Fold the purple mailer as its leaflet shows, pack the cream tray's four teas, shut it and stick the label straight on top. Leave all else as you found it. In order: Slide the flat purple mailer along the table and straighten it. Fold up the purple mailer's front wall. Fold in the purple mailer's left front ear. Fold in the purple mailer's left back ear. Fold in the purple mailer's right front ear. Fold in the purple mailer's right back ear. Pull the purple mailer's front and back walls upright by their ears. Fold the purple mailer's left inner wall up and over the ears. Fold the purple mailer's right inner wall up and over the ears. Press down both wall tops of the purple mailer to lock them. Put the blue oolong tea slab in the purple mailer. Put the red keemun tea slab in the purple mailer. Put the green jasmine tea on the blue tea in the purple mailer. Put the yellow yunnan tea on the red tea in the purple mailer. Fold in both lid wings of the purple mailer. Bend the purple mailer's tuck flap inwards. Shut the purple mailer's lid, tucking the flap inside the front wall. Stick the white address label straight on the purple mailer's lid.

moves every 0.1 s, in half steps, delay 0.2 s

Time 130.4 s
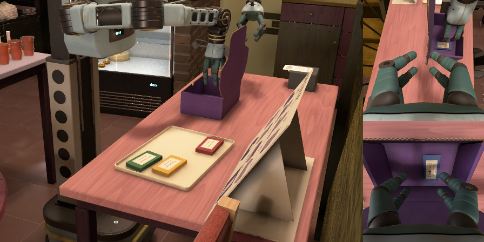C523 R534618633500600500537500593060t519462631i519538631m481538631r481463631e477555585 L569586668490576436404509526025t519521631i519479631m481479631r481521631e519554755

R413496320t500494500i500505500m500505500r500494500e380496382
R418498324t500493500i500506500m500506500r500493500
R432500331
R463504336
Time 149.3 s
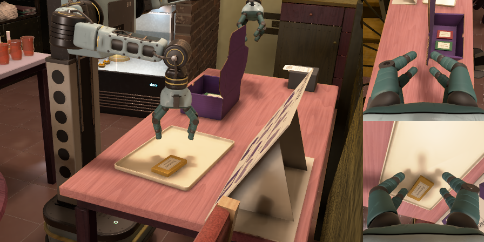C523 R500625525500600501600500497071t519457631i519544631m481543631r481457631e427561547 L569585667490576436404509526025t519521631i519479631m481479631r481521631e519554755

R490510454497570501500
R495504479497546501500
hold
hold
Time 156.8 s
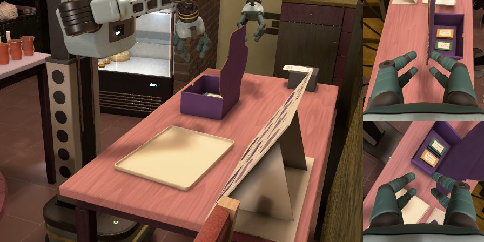C523 R513584593516589543596476512028t519477630i519522630m481522630r481478630e433552549 L569586667490576436404509526025t519521631i519479631m481479631r481521631e519554755

R599520452533564506500t500503499i500494499m500494499r500505499
R597524458527558504500t500500501i500502501m500501501r500499501
R565516472519540501500
Rt500499501i500503501m500503501
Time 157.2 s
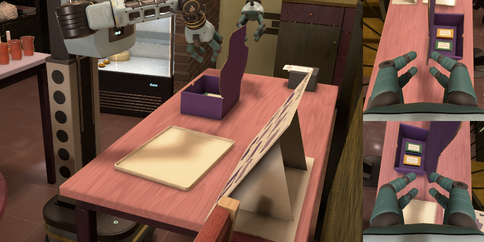C523 R527584585534579552592483466023t519479630i519518630m481519630r481481630e432554549 L569586667490576436404509525025t519521631i519479631m481479631r481521631e519554755

R507502497
Rr500499500
hold
hold
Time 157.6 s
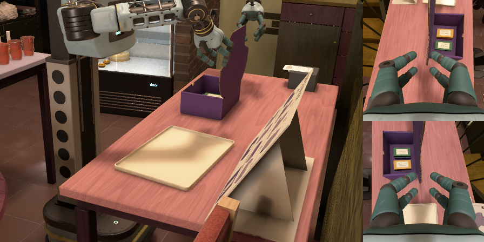C523 R533586582540575552587486453026t519479631i519521631m481521631r481480631e435556549 L569585667490576436404509526025t519521631i519479631m481479631r481521631e519554755

hold
R507516515501500503500 L491518492499502497500
R515534527502502504500t500506500i500495500m500495500r500505500 L485536483t500496500i500505500m500505500r500495500
R520550538 L481554472499502494500
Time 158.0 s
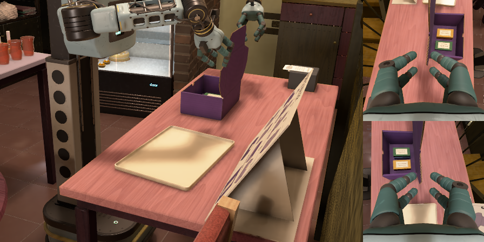C523 R533586582540575552587486453026t519479631i519521631m481521631r481479631e435556549 L569586667490576436404509526025t519521631i519479631m481479631r481521631e519554755

R519556543t500506500i500495500m500495500e524508507 L481556465t500496500i500505500
R516550540t500502499i500497499m500497499 L479552464t500499500i500501500m500501500r500499500
R510542534500500500500t500506498i500491497m500491497r500508497 L481542467t500496499i500506498m500506498r500494498
R506526523t500505500i500495500m500495500r500505500 L486526478t500496500i500505500m500504500r500496500
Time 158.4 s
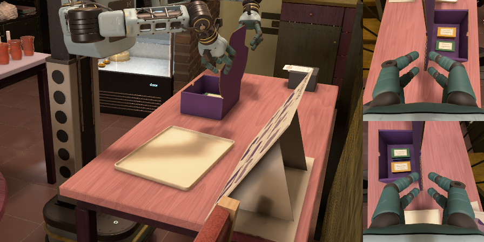C523 R537594589539576552587488452015t519485631i519516631m481516631r481484631e438557550 L567594662491576436404511527017t519517631i519484631m481483631r481517631e520557755

Lr500496500
Rt500503501i500498501m500498501r500502501 Lt500497501i500503501m500503501r500497501
Rt500505500i500497501m500497501r500503501 Lt500496501i500504501m500503501r500496501
Rt500505500i500496500m500496500r500504500 Lt500496500i500505500m500504500r500496500
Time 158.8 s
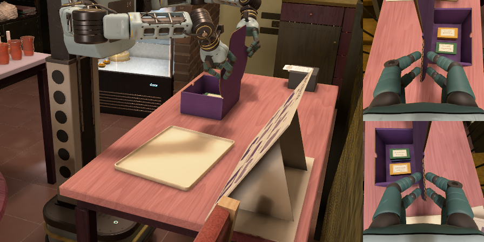C523 R538599592539576552587488452005t519490631i519511631m481511631r481489631e441558551 L565599658491576436404512527009t519513631i519488631m481487631r481513631e521559753

Rt500503500i500495500m500496500r500504500 Lt500495500i500505500m500505500r500495500
Rt500500499i500499500r500505500 Lt500495500i500501500m500505500r500495500
Rt500504498i500495498m500496498r500504498 Lt500495500m500505500r500499500
Rt500509496i500488495m500489495r500511495 Lt500497499i500507497m500505498r500495498
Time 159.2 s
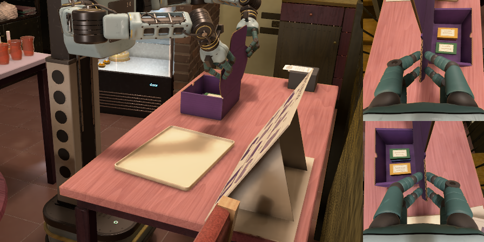C523 R538599592539576552587488452000t519492632i519509632m481509631r481491631e441558551 L565599658491576435404512526001t519508631i519491632m481491631r481509631e521559753

Rt500514494i500481490m500482491r500517491 Lt500493496i500516493m500512494r500488494
Rt500513494i500480489m500481490r500518490 Lt500489493i500522488m500519489r500481489
Lr500481489
Lt500489494
R494498501500506500500 L496498502500494500500i500520489r500482490
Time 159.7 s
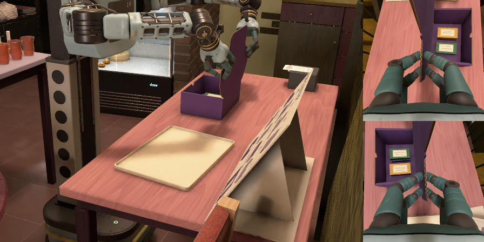C523 R538599592539576552587488453000t519494631i519508631m481507631r481493631e441558551 L565599658491576436404511527000t519506630i519493631m481493631r481507631e521559753

R484500509500536500500 L484498506500466500500e484486530
R471500517502570501500 L467500509501432503500e467472555
R461500529504594501500 L453500509498408503500
R461502536509602501500 L446500504495398507500
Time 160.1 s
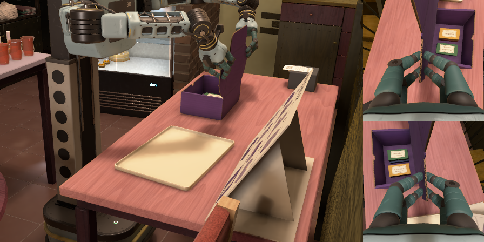C523 R537599593544576548581488443000t519494631i519507631m481507631r481493630e439558550 L564599659498576435402511516000t519506630i519493631m481493631r481507630e520558755

R470504540513604499500i500482491r500515492 L447502495492396509500
R479504541514604497500 L451502486489396509500
R488502542513604495500 L459502479487396505500
R496502541512600494500e589466537 L464502475488400504500e532464422
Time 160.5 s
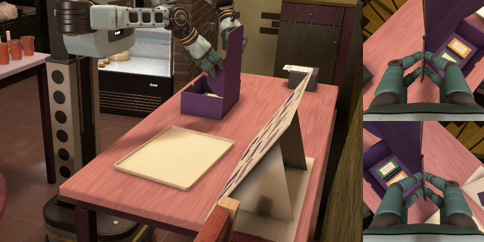C523 R531599598563575518536492407000t519493631i519506631m481508631r481494630e431552549 L556599659532576443409507458000t519507630i519493631m481493631r481506630e514552763

R504500537510584492500e595484539 L472500473490416500500e535470415
R507500532506566495500e593550531 L478500472493436500500e539512420
R508500527503552495500e588628524 L482500473494450498500e545590431
R507500525503550495500e588684542 L485500475495452497500e546664423
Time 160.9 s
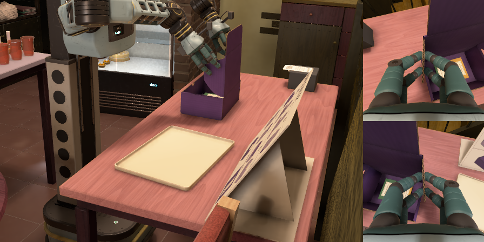C523 R530599604567573486482498402000t519493631i519507631m481507631r481494630e442548553 L552599656557574464445502417000t519507630i519493631m481493630r481507630e518547753

R506500519503558495500e587700570 L489498478495444497500e529712398
R501502513504548498500i500479489r500518491e563674578 L492500490496452499500e504694403
R492504494502502501500e499610529 L499502509499498502500e485628483
R486502478498450503500t500507497i500486494m500489495r500512495 L505500525503550502500t500494497i500514494m500512494r500488494e473556571
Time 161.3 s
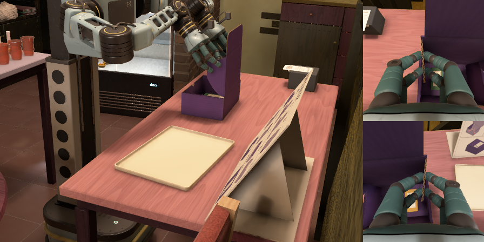C523 R532599607562572468453501412000t519495630i519509632m481506630r481493630e457572560 L550599652566572480471500404000t519505630i519492631m481494630r481507630e526567740

R486500468494418505500t500502499i500498499m500497499r500503499 L512498532506580499500t500498499i500502499m500503499r500497499e467508618
R490500466494414505500t500500499i500503501m500501500r500498500 L517498531507586497500t500500499i500497501m500499500r500502500e464488619
R498500467494420505500t500498499i500505500m500503499r500496499 L522498525507578497500t500502500i500495500m500497500r500504500
R502498470494430505500t500493500i500507500m500506500r500493500 L524498519506570499500t500505500i500492500m500494500r500507500
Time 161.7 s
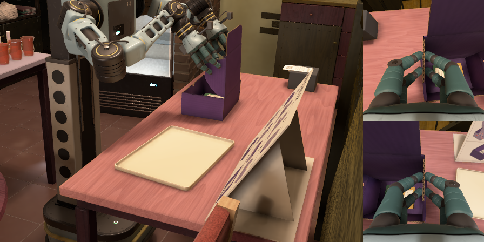C523 R531599604566573483477499403000t519493631i519509631m481508631r481492631e451585559 L551600655559573466449501414000t519508630i519492631m481492631r481508631e522583744

R502496472495438504500t500482500i500515499m500517500r500484500 L524496519506562499500t500516500i500485499m500484499r500515500
R495486475498448503500i500512499m500516500r500488500 L516488523506552499500i500488500m500485500r500512500
R478464475499466502500t500490500m500510500r500491500 L500472539503534499500t500510500m500490500r500509500
R462446478497478501500t500508500i500495500m500494500r500505500 L487452547502520501500t500501500i500499500m500499500r500502500
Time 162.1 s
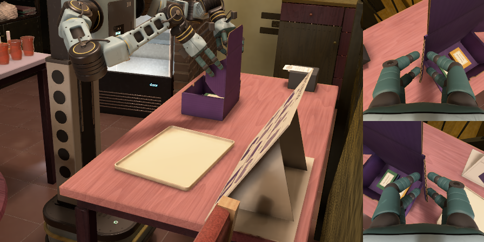C523 R531599600566575508518495402020t519482631i519518631m481517631r481483631e438583552 L555599658541575448419505442019t519517631i519482631m481483631r481517631e517580757

R449442482494482498500i500489500m500489500r500511500 L481436545499518502500t500498501
R445456484490474493500t500512500i500489500m500489500 L487424525496530502500
R444482483480450484500t500502499i500496499m500496499r500504499 L510412490491556503500
R444508483471428475500t500501500i500499500m500499500r500501500 L531404456487580505500
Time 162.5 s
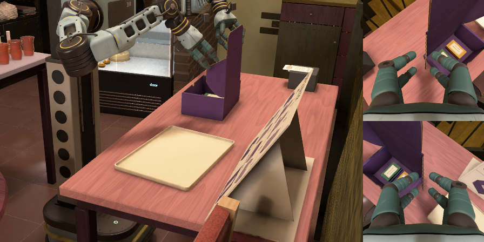C523 R525591596565575516532492406015t519485631i519516631m481516631r481484631e431579549 L553591665533575443411505455027t519522631i519478631m481478631r481522631e513577764

R443528485464414468500t500502499i500496499m500496499r500504499 L545400429482596505500
R443538485462410467500t500508498i500489496m500489496r500511496 L545410421479598505500
R444544486461410465500t500512495i500482492m500483492r500518492 L534434436481588504500
R451546490461408465500t500498501i500501501m500501501r500499501 L520462460483568503500
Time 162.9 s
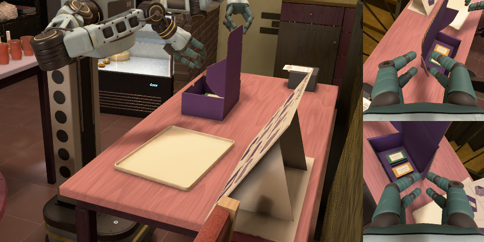C523 R516592594566569531564471429008t519488630i519512630m481512630r481489630e414575546 L558575657500571430400500500026t519521631i519479631m481479631r481521631e520575755

R461548493462408464500t500499500i500499500m500499500r500501500 L507482483490540500500
R477548501462408464500t500496502i500505502m500505502r500496502 L502494497496518499500
R497550518462408464500t500502499i500497499m500497499r500503499e541538497
R518550544461408465500t500507498i500491496m500490496r500510496
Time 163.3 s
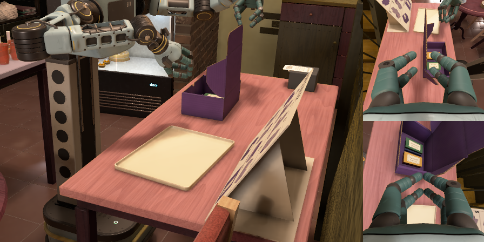C523 R508600592558565549580444479000t519491630i519507629m481508629r481493629e402569547 L561568650471564429407499537026t519521631i519479631m481479631r481521631e526571734

R538552572459408464500t500510496i500486493m500485493r500514493
R546552588459408464500t500497502i500505503m500503502r500495502 L499500502
R544540584461410465500t500496502r500495502
R534528567464422470500m500505502r500495502
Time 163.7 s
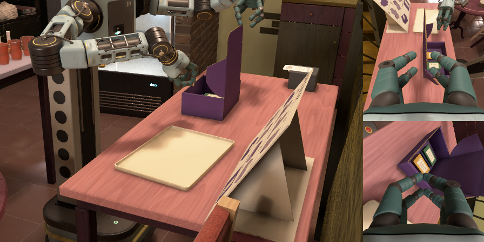C523 R511609600541567562562430535000t519493629i519505628m481506629r481495629e412578547 L561568650471564429407500538026t519521631i519479631m481479631r481521631e527570733

R519514540478450480500i500503501m500503501
R506504519488476489500
hold
hold
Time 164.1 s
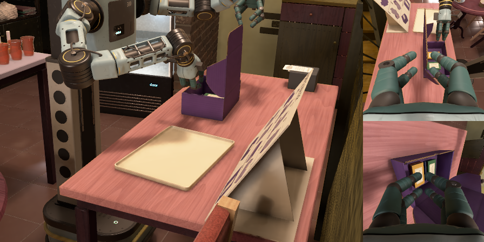C523 R516614610526573563529431567005t519490631i519510631m481510631r481490631e430588551 L561568650471564429407500538026t519521631i519479631m481479631r481521631e527570733

hold
R499518494500498500500 L490510490498498499500
R498536489500496500500 L479520478499496497500t500494500i500505500m500504500r500496500
R497542491 L474530467
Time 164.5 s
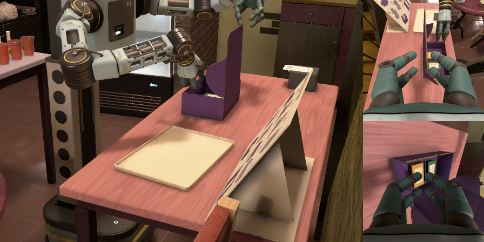C523 R516614611526573563527432568005t519490631i519511631m481511631r481490631e431588551 L561568650471564429407500538026t519521631i519479631m481479631r481521631e527570733

R496534495 L476534461i500505500r500496500
R498522499 L479534461498498499500t500499499i500501500r500498500
R500514500 L480534462t500495498i500507498m500507498r500493498
L486530468t500499500i500501500m500502500r500498500e499510494
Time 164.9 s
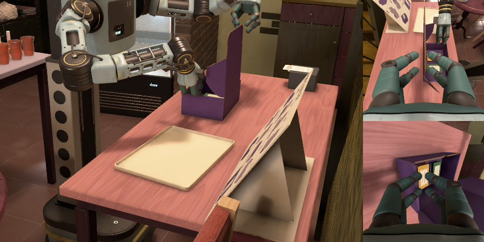C523 R516620609525573564526432568004t519491631i519511631m481511631r481491630e430590552 L558573644473565429407501536016t519516631i519484631m481483631r481518631e526573734

Rt500496502r500496502e503496499 L490524476t500496499i500507498m500505498r500494498e501506491
Rt500494502r500495502 L495512487t500498501i500502501m500501501r500498501
R501506503t500493503r500493503 Lt500496501i500503501m500502501r500497501
Rt500492503r500492503 Lt500497501i500502501
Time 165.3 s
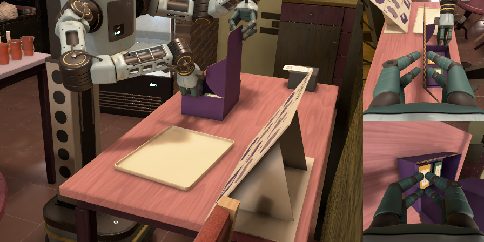C523 R516621609525573564526432568001t519494629i519511631m481511631r481494629e430590552 L555578639474564428406501535009t519513630i519488630m481486630r481513630e526576732

Rr500491503 L499500502t500496500i500504501m500503501r500497501
Rt499491503 Lt500495500i500505500m500504500r500496500
Rt499490504r500490504 Lt500495500i500505500m500504500r500495500
Rt499489504r500489504 Lt500500499i500500499m500505500r500495500
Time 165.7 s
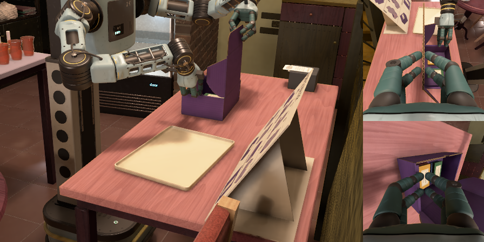C523 R516621609525573564526432568001t519493629i519511631m481511631r481493629e430589552 L555579639474564428406501535002t519509631i519491631m481488631r481511631e526576732

Rr500489504 Lt500501499i500500499r500495500
Rt499489504r500489504 Lt500492496i500512495m500509496r500492496
Rt499488504r500488504 Lt500484493i500523488m500519489r500481489
Lt500478488i500532480m500529480r500471480
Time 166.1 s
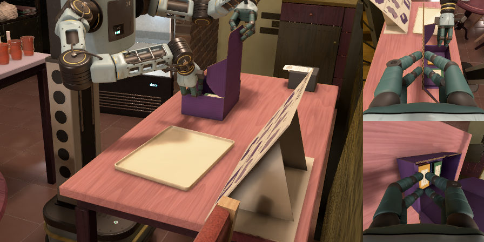C523 R516621609525573564526432568002t519492630i519511631m481511631r481492630e430589552 L555579639474564428406501535002t519508631i519490631m481491632r481507632e526576732

Rt499487504r500487504
hold
Rt499486504r500486504 L499500502499500494500m500528482
L487502505488500468500
Rr500486504 L472506512476500437500
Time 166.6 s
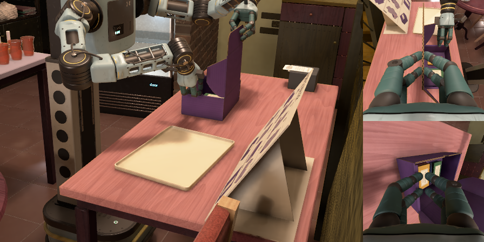C523 R516620609525573564526432568003t519491630i519511631m481511631r481491630e430589552 L555579639474564428406502535000t519505630i519493631m481493630r481506630e526576732

Rt499486504r500486504 L461512517467500414500
Rr500486504 L456518518464502404500
Rt499486504r500486504 L461524517464502402500
Rr500486504 L468530514462502401500t500482490i500533479m500526483r500472481e437534605
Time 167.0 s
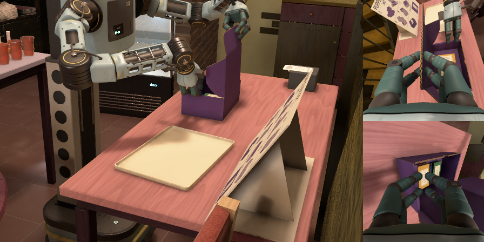C523 R516620609525573564526432568004t518491631i519511631m481511631r481490631e430589552 L551579640497559419414539532000t519504630i519492631m481494630r481507631e523581743

Rt500486504 L475536512462502401500e435534591
L479540510462502401500
Rt500485504r500485504 L484542506462502401500
L491544503462502401500
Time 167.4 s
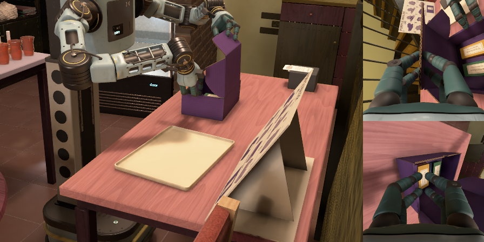C523 R516620609525573564526432568004t518490631i519511631m481511631r481490631e430590552 L546583642525532409451586517000t519504630i519491632m481494630r481506630e513588760

L496546502464502402500
L500546500465500403500
L504542498468498412500
L507536497474498426500i500533477r500472482
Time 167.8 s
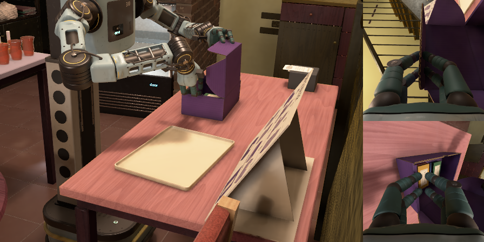C523 R516620609525573564526432568005t519490631i519511631m481511631r481490631e430590552 L545589643532494405507600496000t519504630i519491632m481494630r481507630e502599766

L507526497480498445500
Rr500485504 L507516497488498465500r500471481
L502498501504498508500
L496480502522500552500t499486493i500526485m500520489r500477487
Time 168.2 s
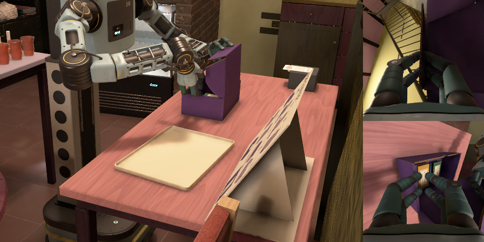C523 R516620609525573564526432568005t519490631i519511631m481511631r481490631e430590552 L545594642524467409547586482000t519504630i519491631m481494630r481507630e496611760

Rt499485504 L492466504533500582500t500495498i500509496m500507497r500492497
L493460503537500594500t500501500i500499500m500499500r500501500
R500512500 L497460501537500594500t500503500i500497500m500497500r500503500
R500506500 L503462499538500592500t500505500i500496500m500495500r500505500e563398507
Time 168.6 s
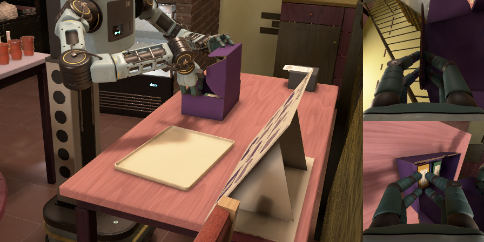C523 R516620609525573564526432568005t519490631i519511631m481511631r481490631e430590552 L545591643531486406520598492000t519504630i519490632m481493631r481507631e498607763

R500484500t500485504 L506466499537500584500t500518500i500486499m500484500r500516500e556416490
R498458496502500501500t500479502i500506500m500506500r500479502 L505470506530500572500i500485499
R484446474508504503500t500467499i500518500m500518500r500467499 L510474531520502548500t500512500i500491499m500490500r500510500
R465444449517510504500t500467495i500524500m500524500r500473496 L519478564i500497500m500496500
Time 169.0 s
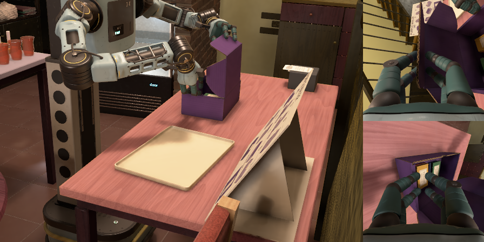C523 R516619609524573564526432568011t518484633i519511631m481511631r481484633e431589552 L546585643530522407467594512017t519515631i519482632m481484631r481516631e508590766

R447450419523514506500t500490497i500520500r500490497 L529482595i500501500
R442454401527516507500t500505499r500502499 L541486609502504501500t500507501i500495500m500493500r500507500
R473452413530518509500t500512501r500507500 L558496599507526500500t500513501i500488500m500487500r500513500
R518446435535518510500 L573502580510552500500
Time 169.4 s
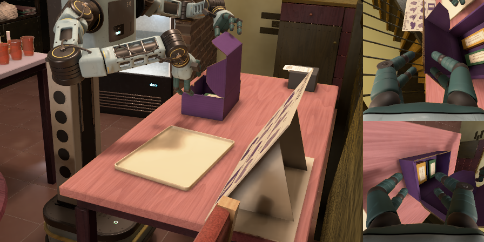C523 R511609600526568569532427560062t518454631i519532631m481532631r481458631e424585549 L550582654524533409453586518031t519523631i519476631m481477631r481523631e507582771

R575438448536518511500t500503500 L581506556510578500500i500492500
R611432448536520511500e605514517 L580512536508590498500
R618436453535520512500 L551528511506574499500
R603446460534520511500 L517544490504546498500
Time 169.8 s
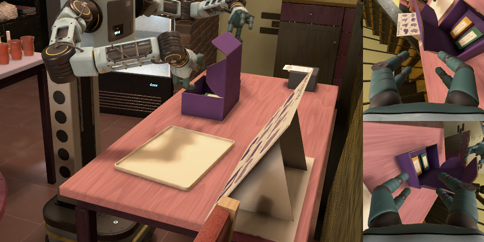C523 R515599588531555578542419540055t518464631i519535631m481535631r481464631e421584548 L562582668496539408461584537054t519535632i519465631m481466631r481535631e507582770

R570462487524516507500 L494546481
R540478513515512503500 L489534485
R518492523 L493520493
hold
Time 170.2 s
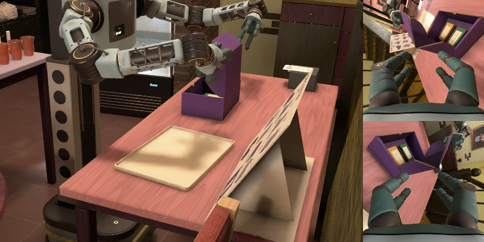C523 R532591582535542584551416521055t518464631i519535631m481535631r481464631e439584552 L565589667472540413474584548055t519535632i519465631m481465631r481535631e517586754

hold
hold
hold
hold
